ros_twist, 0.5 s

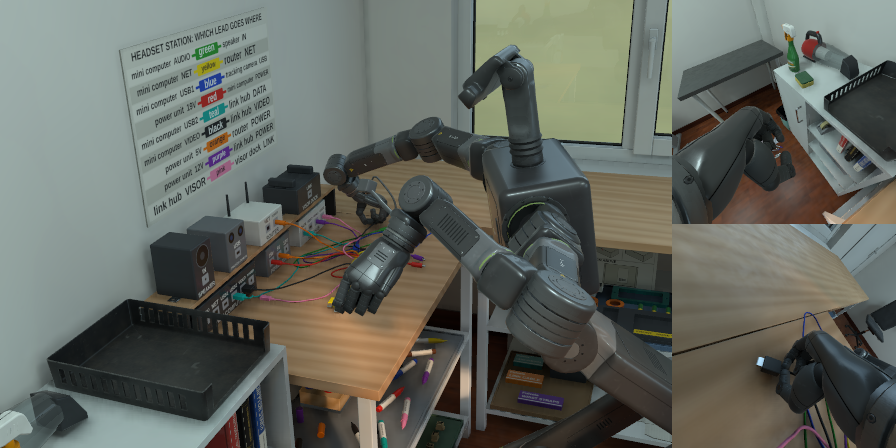R 370 -658 3, 0 0 -100, -97 -22 0, 0, tips 17 40 104, 19 53 107, 7 43 67, -10 40 59, -21 40 54. L 400 334 268, 35 -22 -91, -53 -85 0, 7, tips 17 -31 107, 18 -62 108, 6 -43 74, -10 -40 66, -22 -39 60. Base. Camera 331 1512 907, 6 -92 -38, -100 -5 -6

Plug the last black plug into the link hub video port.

right_twist: {linear: {x: 0.000, y: 0.003, z: 0.041}, angular: {x: 0.00, y: 0.00, z: 0.00}}
right_gripper: {position: 0.000}
right_thumb: {thumb_x: 0.000, thumb_y: 0.000, thumb_z: 0.000}
right_index: {index_x: 0.002, index_y: -0.003, index_z: -0.003}
right_middle: {middle_x: 0.000, middle_y: 0.001, middle_z: -0.006}
right_ring: {ring_x: -0.001, ring_y: 0.003, ring_z: -0.004}
right_little: {little_x: -0.001, little_y: 0.001, little_z: -0.004}
left_twist: {linear: {x: 0.000, y: 0.000, z: 0.000}, angular: {x: 0.00, y: 0.00, z: 0.00}}
left_gripper: {position: 0.006}
left_thumb: {thumb_x: 0.000, thumb_y: 0.000, thumb_z: 0.000}
left_index: {index_x: 0.000, index_y: 0.000, index_z: 0.000}
left_middle: {middle_x: 0.000, middle_y: 0.000, middle_z: 0.000}
left_ring: {ring_x: 0.000, ring_y: 0.000, ring_z: 0.000}
left_little: {little_x: 0.000, little_y: 0.000, little_z: 0.000}
cmd_vel: {linear: {x: 0.000, y: 0.000}, angular: {z: 0.000}}
